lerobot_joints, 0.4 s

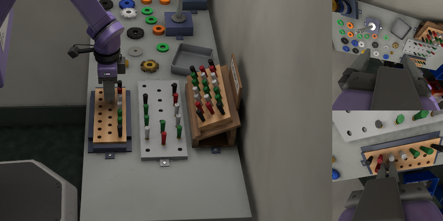R joints 150 -8 24 123 -5 -32 48, 388 -100 64, 1 -1 -100, -6 -100 1, 12. L joints 140 2 21 53 19 -108 50, 603 159 338, 0 0 -100, 0 -100 0, 94. Torso joints 687. Base. Camera 377 -1230 1082, 11 71 -69, 99 -12 3
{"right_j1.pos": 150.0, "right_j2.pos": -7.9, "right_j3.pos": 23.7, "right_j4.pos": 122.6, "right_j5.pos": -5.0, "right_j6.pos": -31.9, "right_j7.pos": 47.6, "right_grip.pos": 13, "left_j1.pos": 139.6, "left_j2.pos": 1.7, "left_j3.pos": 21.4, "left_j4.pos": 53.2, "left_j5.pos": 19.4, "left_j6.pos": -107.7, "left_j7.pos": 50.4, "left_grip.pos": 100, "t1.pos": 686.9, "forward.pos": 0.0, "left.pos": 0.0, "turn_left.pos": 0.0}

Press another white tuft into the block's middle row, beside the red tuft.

{"right_j1.pos": 149.8, "right_j2.pos": -8.0, "right_j3.pos": 23.6, "right_j4.pos": 122.6, "right_j5.pos": -5.0, "right_j6.pos": -31.6, "right_j7.pos": 47.5, "right_grip.pos": 29, "left_j1.pos": 139.5, "left_j2.pos": 1.7, "left_j3.pos": 21.5, "left_j4.pos": 53.1, "left_j5.pos": 19.5, "left_j6.pos": -107.9, "left_j7.pos": 50.4, "left_grip.pos": 100, "t1.pos": 686.5, "forward.pos": 0.2, "left.pos": 0.0, "turn_left.pos": 0.0}
